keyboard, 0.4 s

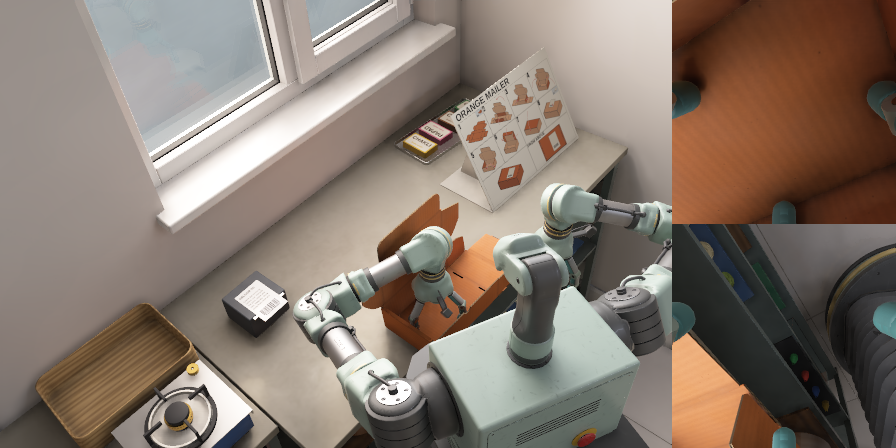R 349 1224 1017, -5 100 5, -27 4 -96, 119, tips 0 -68 146, 59 34 147, -58 34 147. L 73 1262 950, 0 100 2, -71 1 -70, 113, tips 0 64 147, 56 -32 147, -56 -32 147. Base. Camera 1291, -9 70 71, 99 13 0

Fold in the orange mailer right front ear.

R> d3 r8 L> a2 r13 w6 i1 B 0 0 -0.1
